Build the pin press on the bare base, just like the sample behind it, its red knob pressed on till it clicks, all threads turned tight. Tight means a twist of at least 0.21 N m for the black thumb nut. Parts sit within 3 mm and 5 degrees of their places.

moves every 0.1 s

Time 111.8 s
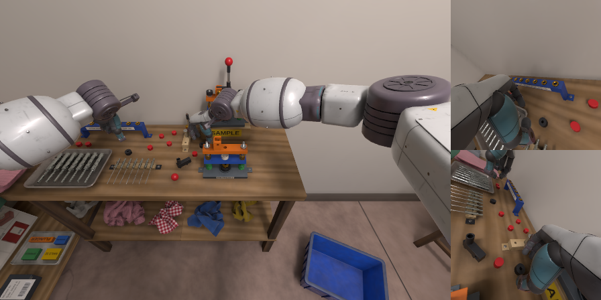C546 R473646405497600502423497563050t522523653i533594654m509593655e585555329 L391627391497600502577503436017t524468634i525416636m509446592e350573275 E500546

R500522499m500495500
R499516500t500504500i500495500m500495500
R499508501t500503500i500496500m500495500
Rt500503500i500496500m500495500
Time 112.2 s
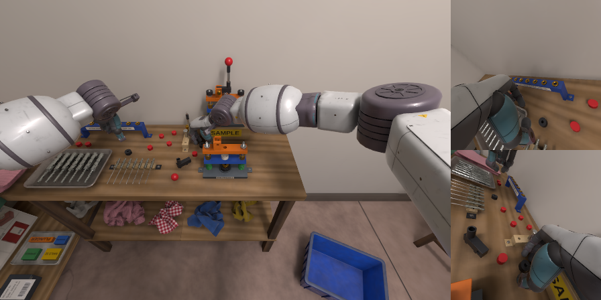C546 R473651405497600502423497563040t522527653i533587654m509586655e584558329 L391627391497600502577503436017t524468634i525416636m509446592e350573275 E500546

Rt500504500i500496500m500495500
Rt500504500i500496500m500495500
Rt500505500i500496500m500495500
Rt500506500i500496500m500495500
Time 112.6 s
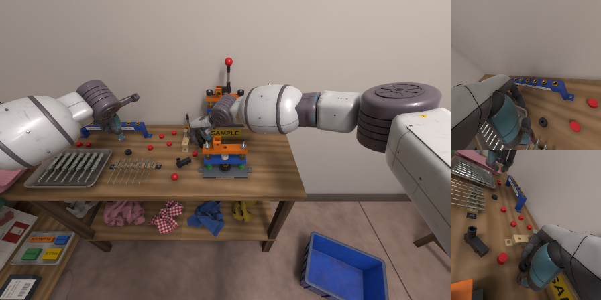C546 R473651405498600502423497563032t522528654i533582654m509580655e584558329 L391627391497600502577503436017t524468634i525416636m509446592e350573275 E500546

Rt500506500i500496500m500495500
Rt500507500i500495500m500495500
Rt500508500i500495500m500495500
R500503500t500508499i500495500m500495500
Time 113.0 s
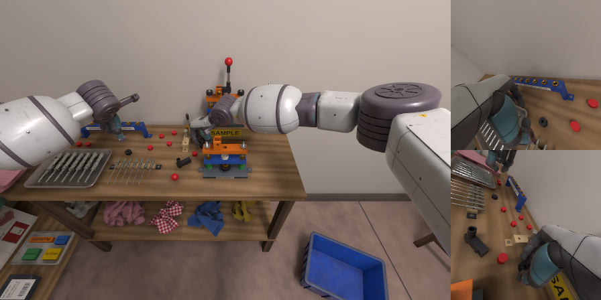C546 R473651405498600502423497563022t521532654i533576655m509574655e584558329 L391627391497600502577503436017t524468634i525416636m509446592e350573275 E500546

Rt500509499i500495500m500495500
Rt500504499i500498500m500500499
Rt501510498i500498499m500497498
Rt501516496i499495498m500494497
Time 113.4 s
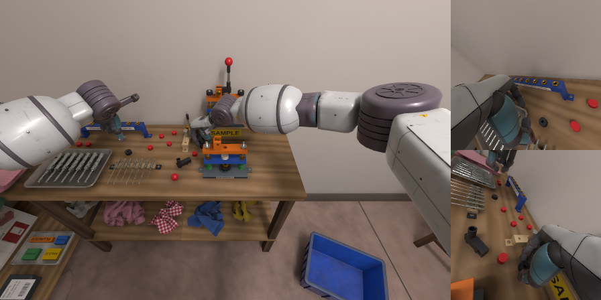C546 R473651405498600502423497563019t521534654i534574655m509573654e584558329 L391627391497600502577503436017t524468634i525416636m509446592e350573275 E500546

Rt502521494i499493497m500492496
Lt500501501i500498502m500500501
Rt501519495i499492498m499492497 Lt501508510i500489512m499499515
Lt501522518i502473518m498488538
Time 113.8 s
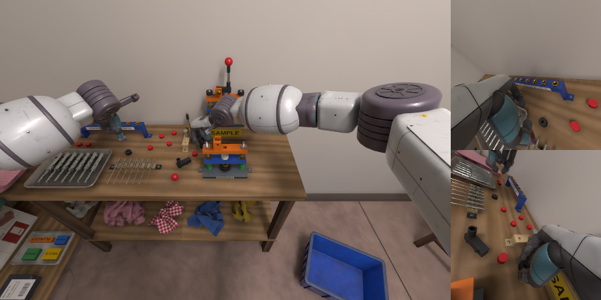C546 R473651405498600502423497563017t522536653i534574655m509573654e584558329 L391627391497600502577503436026t525473641i525407645m508446603e350573275 E500546

Lt499535517i503463514m499453555
Lt498533508i506470504m501429543
Lt497522500i507485499m502449520
Lt498511498i505495499m502471502
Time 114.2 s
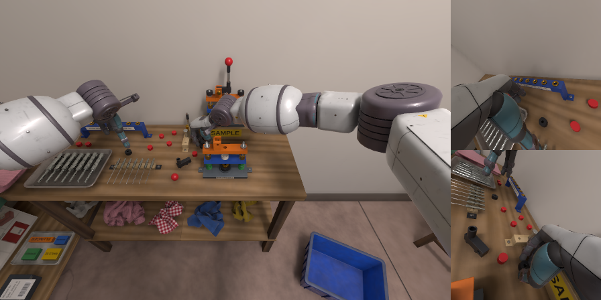C546 R473651405497600502423497563017t522536653i534574655m508572654e584558329 L391627391497600502577503436115t522511653i532371654m508380655e350573275 E500546

Lm501488499
hold
hold
R500495500 Lt500496501i500503501m500505500
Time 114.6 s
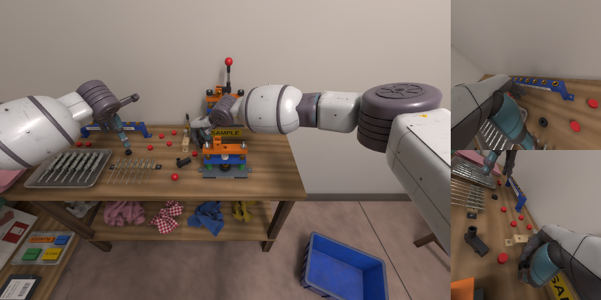C546 R473651405497600502423497563017t522536653i534574655m508572654e584558329 L391627391497600502577503436119t522514652i533370654m509371655e350573275 E500546

R501486500 L500501500t500493502i500507501m500509500
R505475496 L500501500t500490501i500509501m500511500
R512467490500501500500i498491496 Lt500489501i500509500m500511500
R521457482500504500500 Lt500489500i500509500m500510500
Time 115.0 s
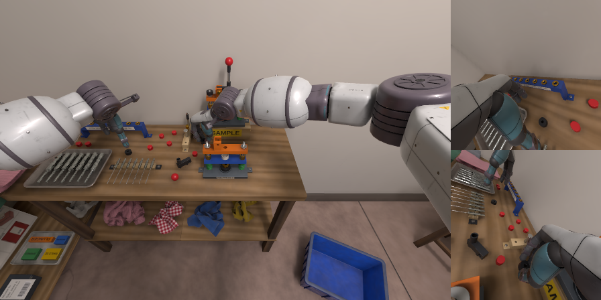C546 R475643403497600503423496564017t522536653i534574655m508572655e589553328 L391628391497600502577503436100t522503654i533381655m509383654e350573275 E500546

R527450477500507500500e540465488 Lt499490500i500510500m500510500
R532447474500509500500e544464484 Lt499491499i500510499m500510500
R534448472500510500500e542467482 Lt500490500i500510500m500511500
R537452470499512500500 Lt500490500i500509500m500511500
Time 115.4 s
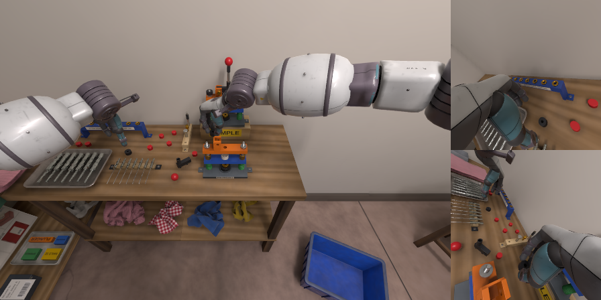C546 R489620392497600504432495573017t522536653i534574654m508572655e606540322 L391627391497600502577503436071t521488653i533396655m509398655e350573275 E500546

R540455467499512500500 L500501500t500490500i500510500m500505500
R544464464499512500500 L500506500t500491500i500504500m500505500
R547472463499511500500 L500512500t500498500i501505500m500504500
R544486465499509499500 L500517500t500498500
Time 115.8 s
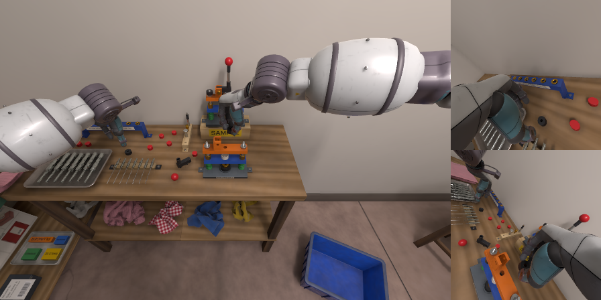C546 R506606378497600504445494583017t522536653i534574654m508572655e625533310 L391630391497600502577503436056t521480654i534404655m509405655e350574275 E500546

R537495471499506499500 L500517500i500502500
R524506482499504499500 L500518500t500494499i499503499m500503499
R512511492e509502492 L500518500t500499500i500501500m501500500
R503510497 L500518501m500499500
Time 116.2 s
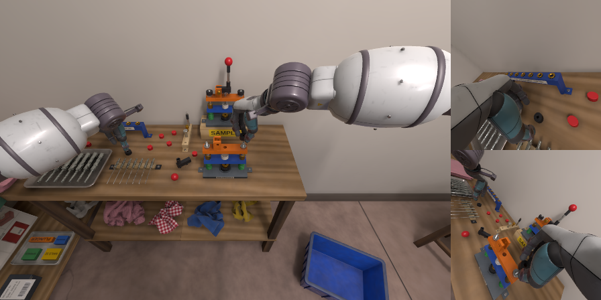C546 R515607371498600504449495586017t522536653i534574654m508572655e634533303 L391637391497600501577503436050t521477653i533406654m509407654e351577275 E500546

L499517501
R501501500 L499518500
L500516499e501503500
L501510500
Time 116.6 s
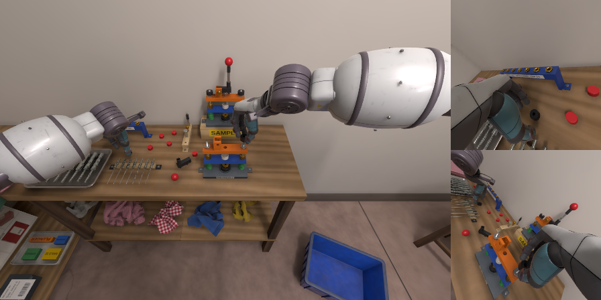C546 R515608371498600504449496586017t522536653i534574654m508572655e635533302 L391644391497600501577503436052t521478653i534406655m509406654e352579274 E500546

hold
hold
hold
R499504499501500500500
R499508498502500499500
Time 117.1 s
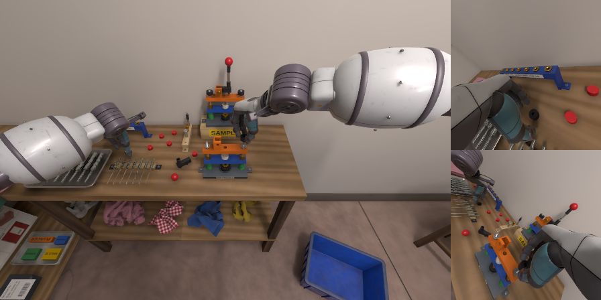C546 R515609371498600504449495586017t522536653i534574654m508572655e635534302 L391645391497600502577503436052t521478653i534406655m509406654e352579274 E500546

R500511498
R500510499
R500510500
R500509500500502500500
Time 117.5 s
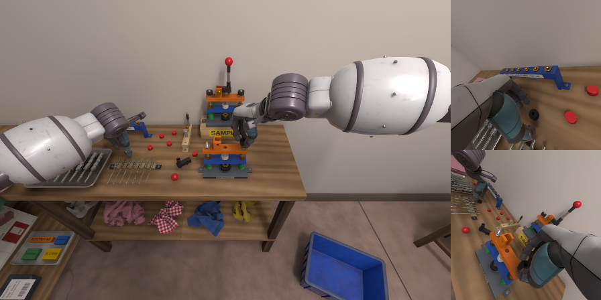C546 R515612370499600506449495586017t522536653i534574654m508572655e634536303 L391645391497600502577503436052t521478653i534406655m509406654e352579274 E500546

R500506500500507500500
R499503500500512500500
R499501500500519500500
R499501500500524500500
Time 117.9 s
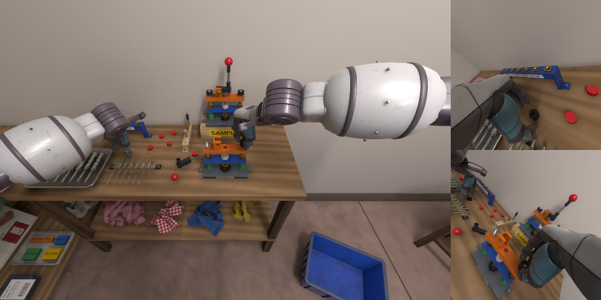C546 R515615371499600505459495591017t521536653i534574654m508572655e632538305 L391645391497600502577503436052t521478653i534406655m509406654e352579274 E500546

R499501500501527500500e483503515
R499501500501526500500
R499501500500520499500
R499501500500514499500
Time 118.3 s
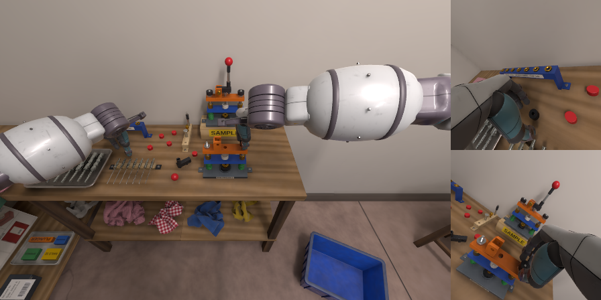C546 R515615371501600505496495600017t521536653i534574654m508573655e626540310 L391645391497600502577503436052t521478653i534406655m509406654e352579274 E500546

hold
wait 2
Rt501509498i499496499m500495498
R499502500t500499500i500499500m500499500
Ri500501500m500501500
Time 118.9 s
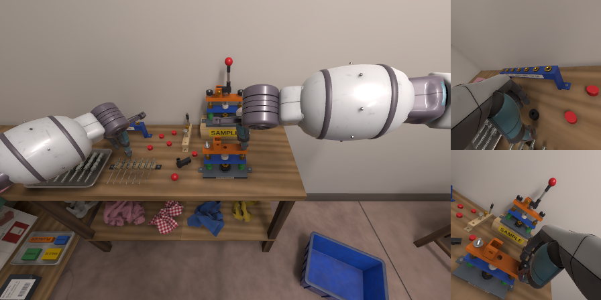C546 R515615371502600506502494600019t521534653i534575654m508573655e624540311 L391645391497600502577503436052t521478653i534406655m509406654e352579274 E500546

hold
R500501500t500500499i500501500m500501500
Rt500499500i500501500m500501500
R499501501499502501500t500495500i500505500m500505500
R499502502498503501500t501492500i500509500m500513499
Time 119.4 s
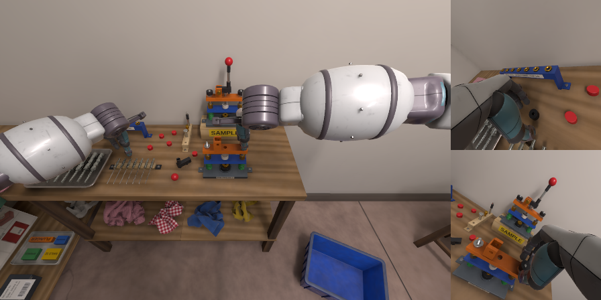C546 R515615371501600505503495600024t521532653i534577654m508576655e624540311 L391645391497600502577503436052t521478653i534406655m509406654e352579274 E500546

R499503502497503501500t501491500i500512500m500515499
R499503502497502501500t500495500
R499504502498502501500t500499500i500505500m501504500
R499503504498502501500t500501500
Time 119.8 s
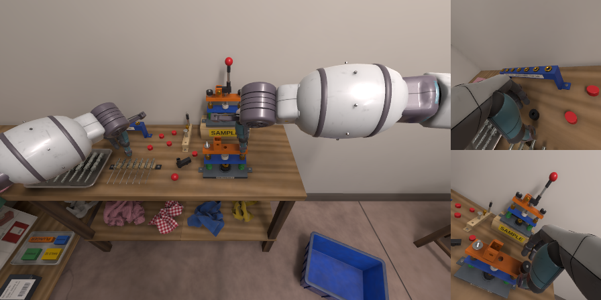C546 R514616371500600501506499600045t521525653i534589654m509591654e623541312 L391645391497600502577503436052t521478653i534406655m509406654e352579274 E500546

R494502510
R490500517
R490500521
R496500522
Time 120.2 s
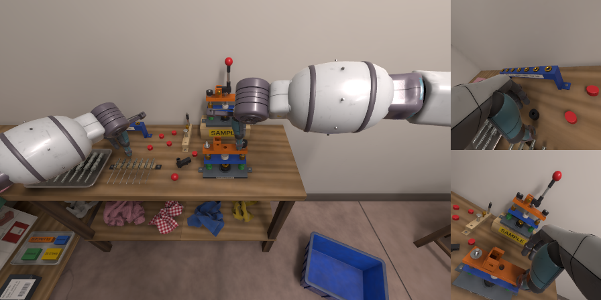C546 R512617377500600500507500600048t522522654i534590654m509590654e619542315 L391645391497600502577503436052t521478653i534406655m509406654e352579274 E500546

R504500520t500505499
R512500517
R519499510t497505499
R522499502t495504499
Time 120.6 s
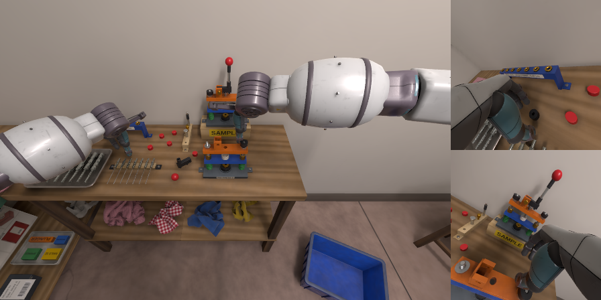C546 R514617383500600500508500600042t526528653i534590654m509590654e619542315 L391645391497600502577503436052t521478653i534406655m509406654e352579274 E500546

R521500492t493500500
R516502484t492496501
R507502479t494492501e511498492
R497502478t497489502
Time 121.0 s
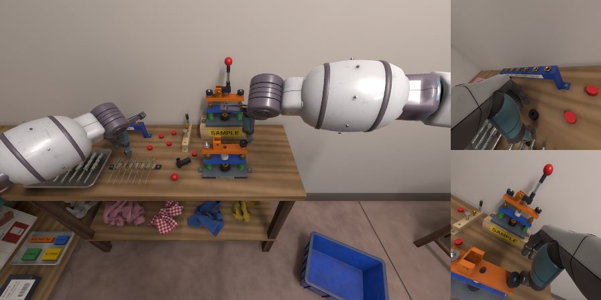C546 R520617379499600500508500600036t518533652i534590654m509590654e625541311 L391645391497600502577503436052t521478653i534406655m509406654e351579274 E500546

R487500482t500489502
R482501489t503491501
R479500498t505495501
R481500507t507499500
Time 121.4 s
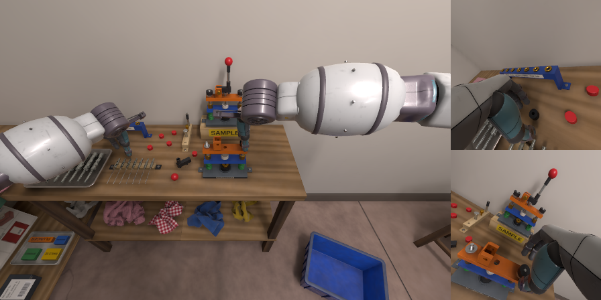C546 R515617375500600500507500600050t516519653i534590654m509590654e622541313 L391644391497600502577503436052t521478653i534406655m509406654e352579274 E500546

R487500515t507503500
R494500519t505505500
R504500519t502506500
R512499516t500507499
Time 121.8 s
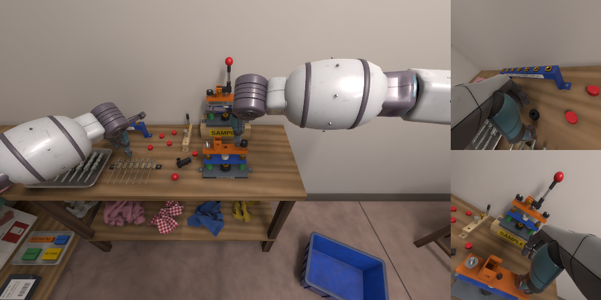C546 R512617381500600500507500600048t525521654i534590654m509590654e618542316 L391645391497600502577503436052t521478653i534406655m509406654e352579274 E500546

R518500508t498506499
R521500501t495505499
R520501492t493501500
R517502484t491496500
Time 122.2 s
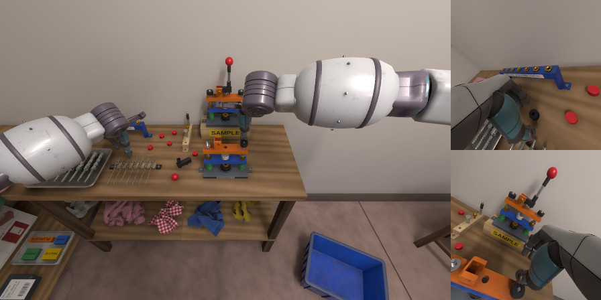C546 R518616383500600500508500600035t527535652i534590654m509590654e622541312 L391645391497600502577503436052t521478653i534406655m509406654e352579274 E500546

R507502479t491491501e511498492
R498502477t494488502e503499497
R487500482t498488502e496499503
R481501488500500500500t502491501e489501508
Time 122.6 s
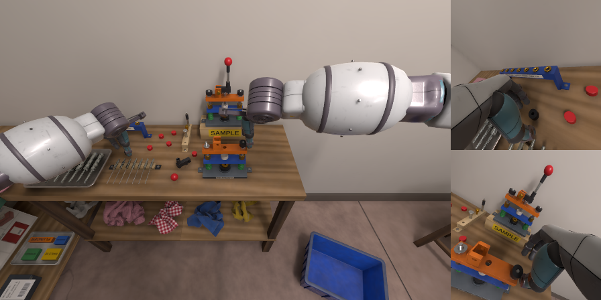C546 R519617376499600500508500600043t515526653i534590654m509590654e624541311 L391644391497600502577503436052t521478653i534406655m509406654e351579275 E500546

R479501498t505494501
R481500507t507498500
R487500515t506502500
R494500518t504505500
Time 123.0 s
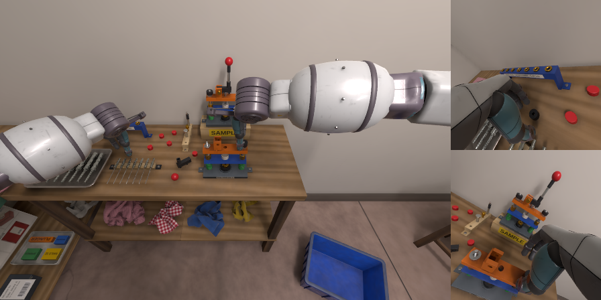C546 R512617377499600500508500600052t521518654i534590654m509590654e619541315 L391645391497600502577503436052t521478653i534406655m509406654e352579274 E500546

R504500518t502507500
R512500516t500508500
R518500509t498508499
R522500502t495506499
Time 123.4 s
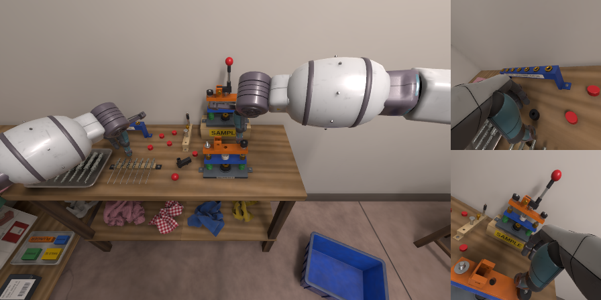C546 R515617383499600500508500600043t527527654i534590654m509590654e619541315 L391645391497600502577503436052t521478653i534406655m509406654e352579274 E500546

R520501492t493502499
R516502484t492497500
R506502478t493493501
R498501477t496490501
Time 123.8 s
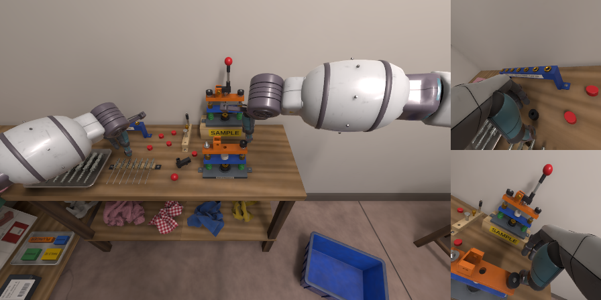C546 R520617379499600500508500600035t519534652i534590654m509590654e625541310 L391645391497600502577503436052t521478653i534406655m509406654e351579274 E500546

R487501482t499489501
R482501488t502491501e489497508
R485500494t505493501e490497507
Rt508498501
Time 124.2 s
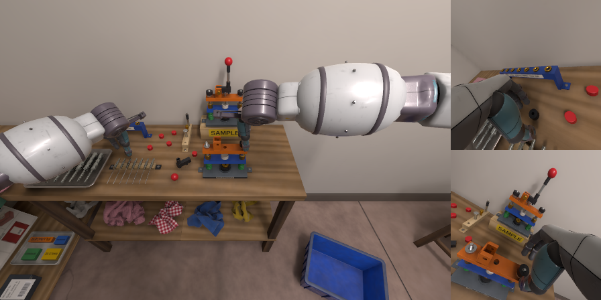C546 R515617374499600500507500600049t516521653i534590654m509590654e623541312 L391645391497600502577503436052t521478653i534406655m509406654e352579274 E500546

Rt507501501
Rt505503500
Rt503504500
Rt501505500
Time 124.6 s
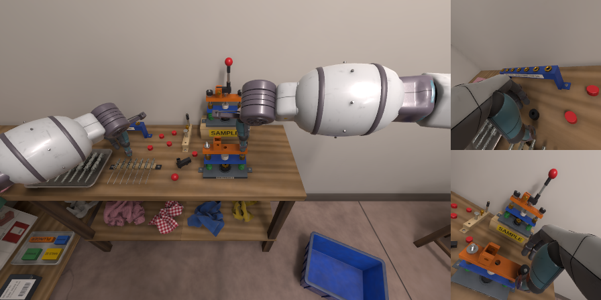C546 R515617374499600500508500600048t523521654i534590654m509590654e622542313 L391645391497600502577503436052t521478653i534406655m509406654e352579274 E500546

R499500501t500505500
R493500504t500506500
R487500509
R487500515t500507499
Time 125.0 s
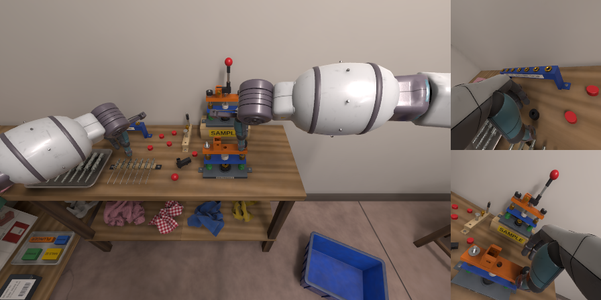C546 R513617376499600500508500600048t522522654i534590654m509590654e620542314 L391645391497600502577503436052t521478653i534406655m509406654e352580275 E500546

R493500520t500508499
R504500520
R512500517t498506499
R519500509
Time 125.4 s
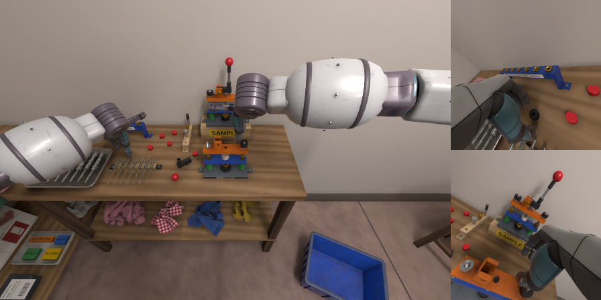C546 R512617382500600500508500600041t524529653i534590654m509590654e618542315 L391645391497600502577503436052t521478653i534406655m509406654e352579274 E500546

R521500501
R519501492t495498500
R514501485t495495500
R505501480t496492501
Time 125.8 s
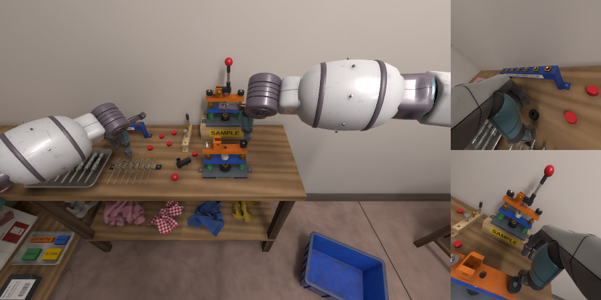C546 R520617381499600500508500600034t521535652i534590654m509590654e624542311 L391645391497600502577503436052t521478653i534406655m509406654e352579274 E500546

R497501479t498489501
R487501482t500488502
R481501488t503490501e488498509
R477500497t505494501
